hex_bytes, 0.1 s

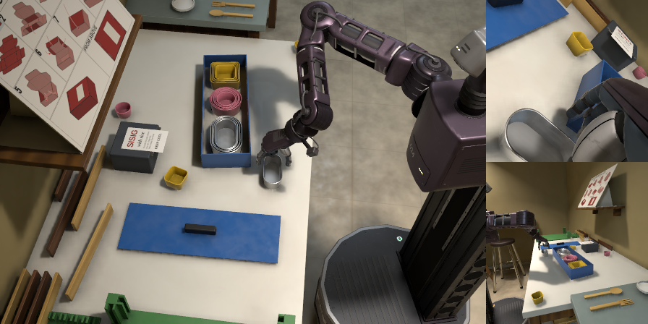R 82 1139 869, 0 100 0, -100 0 4, 44, tips 13 0 105, 13 78 106, 5 36 62, -8 34 55, -18 33 50. Base. Camera 1196, 0 79 61, 100 0 0

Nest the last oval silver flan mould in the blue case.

8027F984380080080073C800800800800800800800800800800800800800800800800800800
